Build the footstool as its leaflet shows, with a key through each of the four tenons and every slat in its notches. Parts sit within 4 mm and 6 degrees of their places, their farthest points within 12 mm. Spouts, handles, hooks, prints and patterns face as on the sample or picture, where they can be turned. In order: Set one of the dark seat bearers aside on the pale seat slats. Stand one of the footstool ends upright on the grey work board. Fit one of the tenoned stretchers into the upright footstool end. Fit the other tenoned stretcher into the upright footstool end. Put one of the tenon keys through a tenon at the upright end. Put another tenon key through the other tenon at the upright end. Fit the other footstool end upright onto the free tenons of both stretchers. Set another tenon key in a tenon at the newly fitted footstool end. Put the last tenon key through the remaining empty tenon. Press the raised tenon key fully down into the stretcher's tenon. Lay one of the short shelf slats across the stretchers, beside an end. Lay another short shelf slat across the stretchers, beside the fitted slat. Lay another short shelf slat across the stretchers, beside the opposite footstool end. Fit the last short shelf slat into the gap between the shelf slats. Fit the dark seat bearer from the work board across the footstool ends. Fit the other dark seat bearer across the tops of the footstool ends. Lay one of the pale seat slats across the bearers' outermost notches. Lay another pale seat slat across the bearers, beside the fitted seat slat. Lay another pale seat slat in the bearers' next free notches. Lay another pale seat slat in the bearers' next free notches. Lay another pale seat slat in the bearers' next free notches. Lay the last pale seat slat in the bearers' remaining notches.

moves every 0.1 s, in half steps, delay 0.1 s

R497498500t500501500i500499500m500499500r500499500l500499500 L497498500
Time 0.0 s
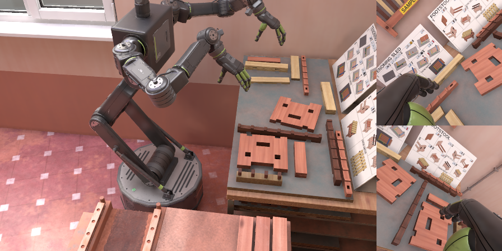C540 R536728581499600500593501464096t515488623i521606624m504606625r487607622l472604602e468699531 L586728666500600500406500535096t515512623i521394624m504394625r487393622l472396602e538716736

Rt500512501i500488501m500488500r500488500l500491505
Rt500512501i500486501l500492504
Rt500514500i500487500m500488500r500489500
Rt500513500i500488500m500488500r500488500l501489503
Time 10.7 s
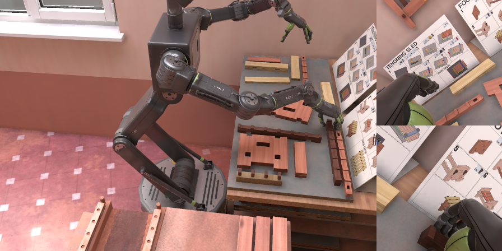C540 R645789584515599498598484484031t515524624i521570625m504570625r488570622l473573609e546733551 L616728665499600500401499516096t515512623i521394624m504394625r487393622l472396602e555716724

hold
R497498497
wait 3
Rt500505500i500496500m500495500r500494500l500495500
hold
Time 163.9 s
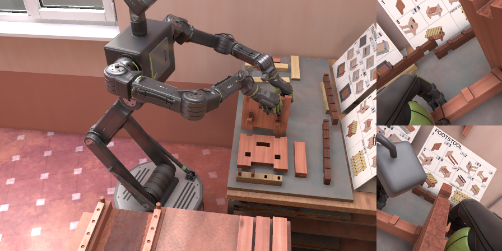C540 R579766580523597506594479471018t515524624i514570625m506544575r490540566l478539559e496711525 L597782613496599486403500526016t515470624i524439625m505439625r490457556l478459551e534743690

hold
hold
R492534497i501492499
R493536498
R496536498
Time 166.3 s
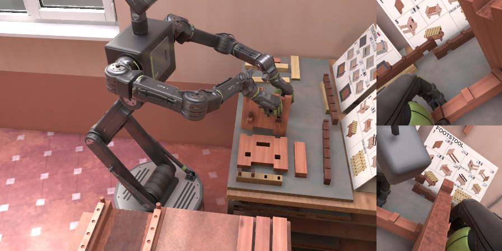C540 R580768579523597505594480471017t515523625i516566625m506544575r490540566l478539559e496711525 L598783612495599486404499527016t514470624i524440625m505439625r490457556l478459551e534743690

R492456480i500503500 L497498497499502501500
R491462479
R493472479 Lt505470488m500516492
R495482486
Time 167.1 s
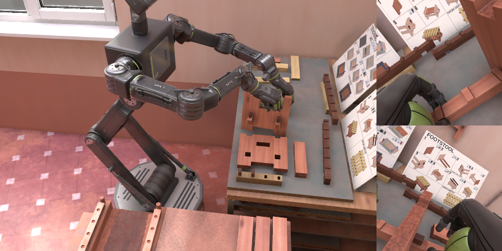C540 R578757574523597506593479471017t515524624i515568625m506544575r490540566l478539559e493706520 L598783612494599485404498529016t515470624i524439625m506439625r490457556l478459551e534743689

Lt503476491i497511496m499512494
Lt501492498i499504499m500504498
Lt500501500i500499500m500499500
Lt500503500i501497500m500497500
Lt500504500i500495500m500495500
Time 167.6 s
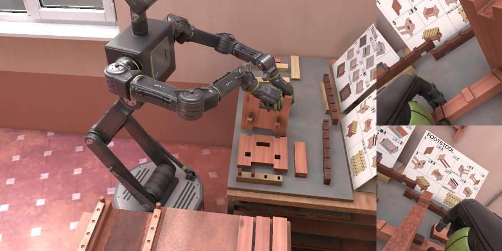C540 R578757574523597506593479471017t515524624i515568625m506544575r490540566l478539559e493706520 L598783612494599485404498529020t515473624i524438626m507438625r490457556l478459551e534743689

Lt500509500i500489500m500489500r500501502l500501502
Lt500506500i500491500m500492500r500502506l500502506
Lt500503500i500495500r500501505
Lt500499500
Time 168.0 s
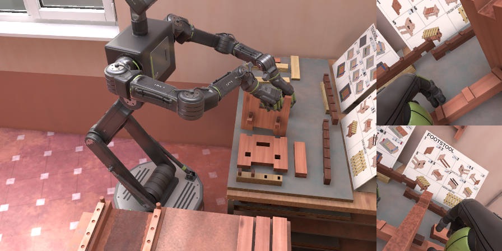C540 R578757574523597506593479471017t515524624i515568625m506544575r490540566l478539559e493706520 L598783612494599485404498529037t515480624i524428626m507428625r490459560l478460555e534743689

Lr500500502l501500502
Lr500500502
L497494500r500500502l500500502
L497490500r500500502
L499482499l500500501
L497474500r500501501
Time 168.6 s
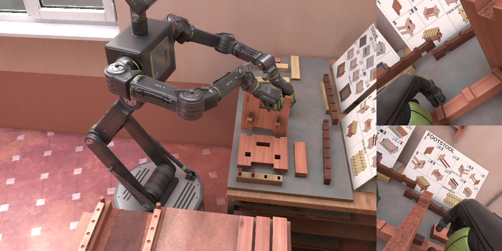C540 R578757574523597506593479471017t515524624i515568625m506544575r490540566l478539559e493706520 L598782612494599485404498529036t515479624i524427626m507428625r490459564l478461559e534742690

L498468504r500501501
L500464508
L501464516
L502466520
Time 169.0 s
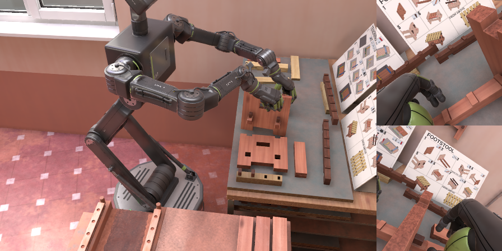C540 R578757574523597506593479471017t515524624i515568625m506544575r490540566l478539559e493706520 L598776613494599485404498529036t515479624i524427626m507428625r490460566l478461560e535740690

L502472517
L501480510
L500490503
hold
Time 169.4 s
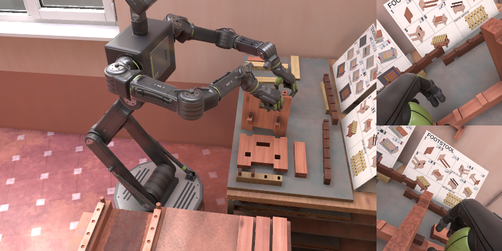C540 R578757574523597506593479471017t515524624i515568625m506544575r490540566l478539559e493706520 L599771617494599485404498529036t515479624i524427626m507428625r490460566l478461560e535738693

hold
hold
Rt499499500i500503500
Rt499491502i500512502m500500511r500499505l501499501
Rt499478502i502523502m499510532r499501524l502497513
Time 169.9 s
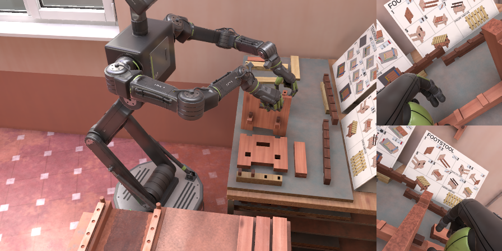C540 R578757574523597506593479471017t515524624i516569625m506544575r490540566l478539559e493706520 L599770617494599485404498529036t515479624i524427626m507428625r490460566l478461560e535737693

Rt500473500i502526499m497538545r497527549l499509538
Rt501474497i503520497m498559535r498558548l493541546
Ri504514497m499549516r499557527l491562527
Rt500492498m500522502r500539504l495551503
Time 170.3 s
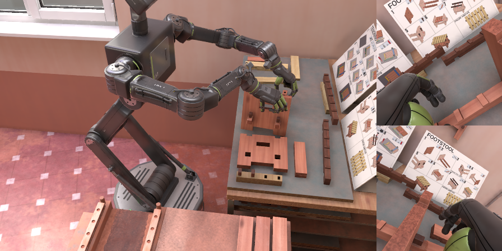C540 R578757574523597506593479471078t515496625i518598626m504580623r488566618l477551601e493706520 L599770617494599485404498529036t515479624i524427626m507428625r490460566l478461560e535737693

Rm501508499r500517498l499526492 L497496500
Rl501509495
Rm500503500 Lt500501500i500499500m500499500
Rl500502499 Lt500508501i500490501m500494501r500501505l501501501
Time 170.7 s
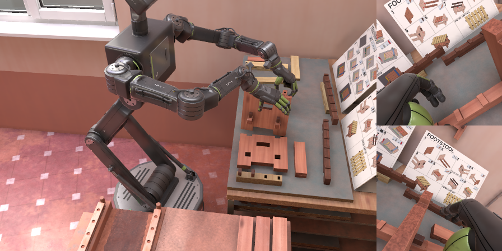C540 R578757574523597506593479471096t515488623i521606624m504605625r488606622l472602603e493706520 L599770617494599485404498529036t515479624i524427626m507428625r490460566l478461560e535737693

Lt500520501i499479501m499483502r499499525l502503513
Lt500528499i498472499m498474501r497474549l499491538
Lt500524497i497481498m498474499r497444548l493459546
Li498489497r499444527l491438527
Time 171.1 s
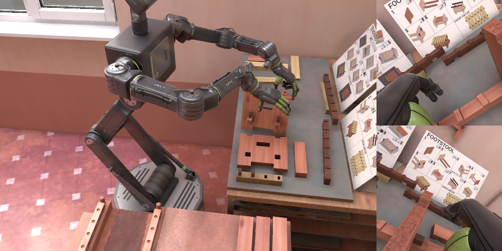C540 R578757574523597506593479471096t515488623i521606624m504606625r487607622l472604602e493706520 L599770617494599485404498529075t515498625i523405627m506410627r489457596l480464579e535737693

Lr500461505l492449503
Lr500481498l499474493
Li500499500l501490495
Lr500497499
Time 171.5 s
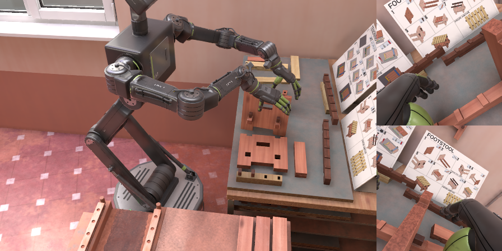C540 R578757574523597506593479471096t515488623i521606624m504606625r487607622l472604602e493706520 L599770617494599485404498529096t515511623i521395624m504394625r487396623l470400605e535737693

L494492503
L491482508501502499500
L487464518501508499500
L481444526501512499500
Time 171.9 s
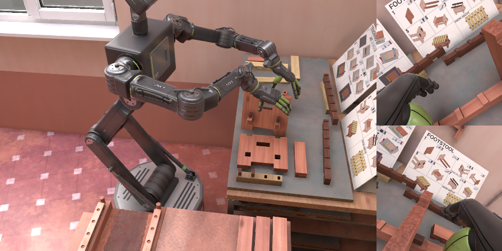C540 R579757574523597506593479471096t515488623i521606624m504606625r487607622l472604602e493706520 L599769618494599486404498529096t515512623i521394624m504394625r487393622l472396602e535737694

L475430538504516499500
L469422543506520497500
L468418547506520497500
L465420550504522499500
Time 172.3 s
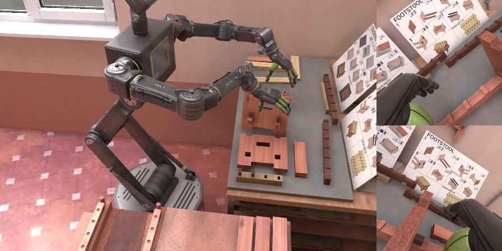C540 R578757574523597506593479471096t515488623i521606624m504606625r487607622l472604602e493706520 L594755626494599489408499540096t515512623i521394624m504394625r487393622l472396602e534730702

L466424549504522499500
L469434546504520499500
L477450536504514499500
L483466522504510499500
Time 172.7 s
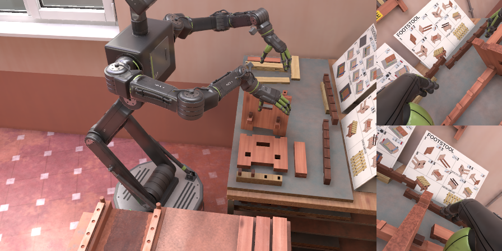C540 R578757574523597506593479471096t515488623i521606624m504606625r487607622l472604602e493706520 L587739636494600493416499554096t515512623i521394624m504394625r487393622l472396602e530722710

L490480510
hold
L497496500
hold
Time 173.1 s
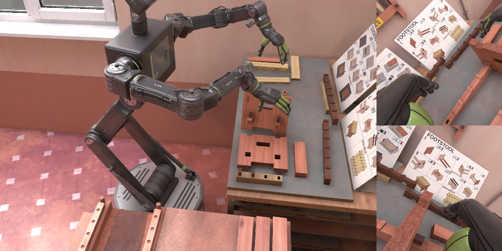C540 R579757574523597506593479471096t515488623i521606624m504606625r487607622l472604602e493706520 L585735640495600495418499558096t515512623i521394624m504394625r487393622l472396602e529719712

L497498500500502500500
hold
L497498500500500500500
B501499494
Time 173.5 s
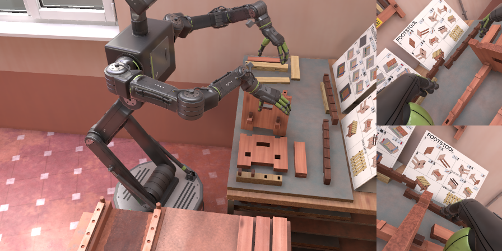C540 R578757574523597506593479471096t515488623i521606624m504606625r487607622l472604602e493706520 L585735640494600495419498558096t515512623i521394624m504394625r487393622l472396602e529719712

B502498484
B503496472
B504495461
B505493451
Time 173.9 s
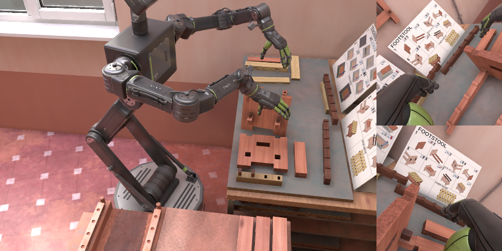C540 R576757564524597504592479466096t515488623i521606624m504606625r487607622l472604602e489706516 L587735630494600495422498563096t515512623i521394624m504394625r487393622l472396602e534719707

B506492442
B506490435
B507490429
B508489425
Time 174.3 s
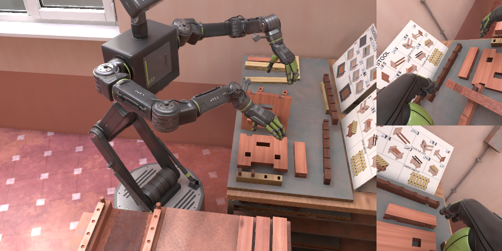C540 R565757535524597500584479449096t515488623i521606624m504606625r487607622l472604602e472706505 L588735598493600496435498576096t515512623i521394624m504394625r487393622l472396602e549719686

B508489423
B507489423
B507489424
L496496501 B507490427
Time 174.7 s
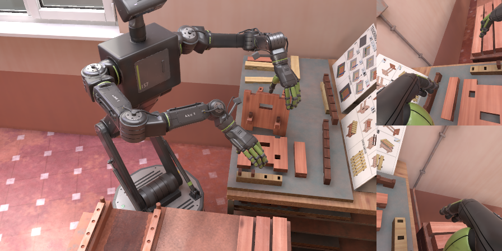C540 R544757502523597494570479431096t515488623i521606624m504606625r487607622l472604602e447706494 L581735558492600498455498589096t515512623i521394624m504394625r487393622l472396602e563719653

B507491432
B506491438
B506492446
B505494455
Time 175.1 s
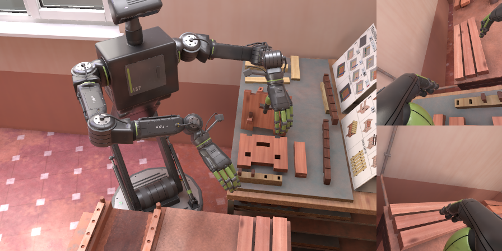C540 R520757479522597490555479419096t515488623i521606624m504606625r487607622l472604602e422706490 L567735526492600500473498596096t515512623i521394624m504394625r487393622l472396602e569719621

B504495466
B502497477
B501499488
hold
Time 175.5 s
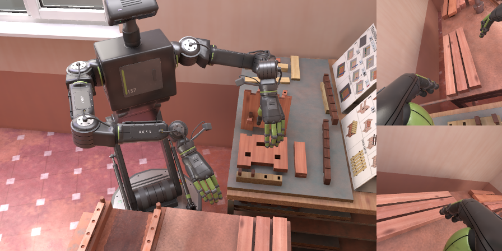C540 R507757469521597488547479414096t515488623i521606624m504606625r487607622l472604602e409706490 L558735512492600500483498598096t515512623i521394624m504394625r487393622l472396602e569719604

hold
hold
hold
hold
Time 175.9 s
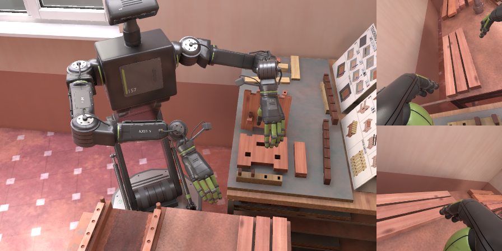C540 R508757470521597488547479414096t515488623i521606624m504606625r487607622l472604602e409706490 L559735512492600500483498598096t515512623i521394624m504394625r487393622l472396602e569719603

L498506507500502500500
L501518518500506497500
L505534531500508497500
R498496504 L505550540500512497500
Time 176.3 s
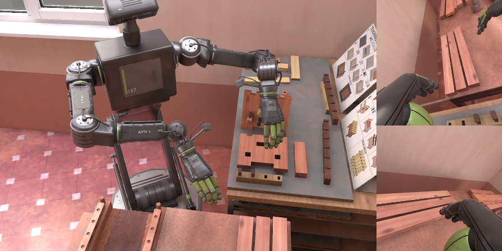C540 R507757469521597488547479414096t515488623i521606624m504606625r487607622l472604602e409706490 L559738514493600501485498599096t515512623i521394624m504394625r487393622l472396602e569719606

L506564547500516497500
L506572550500518497500
R497498500 L509576550500518494500
L507576548500516494500
